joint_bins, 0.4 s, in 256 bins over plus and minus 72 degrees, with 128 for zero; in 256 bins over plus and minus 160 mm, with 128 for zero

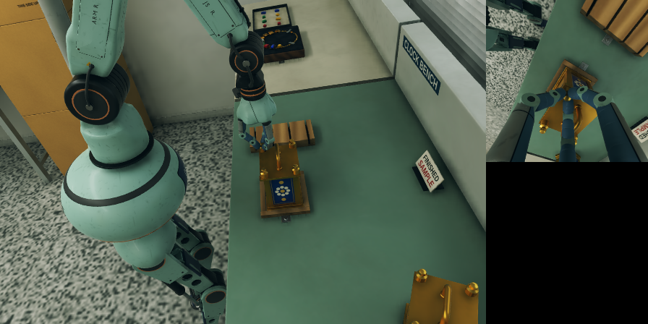R joints 20 18 134 2 25 -3, 322 -121 152, -1 0 -100, 94 -33 -1, 6, tips 0 -11 146, 10 4 145, -8 7 146. Torso joints 322. Base. Camera 121 -826 755, 15 73 -66, 93 -34 -17

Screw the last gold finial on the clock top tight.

128 128 128 129 128 144 0 128 130 127 125 128 126 129 126 127 128 128 128 128
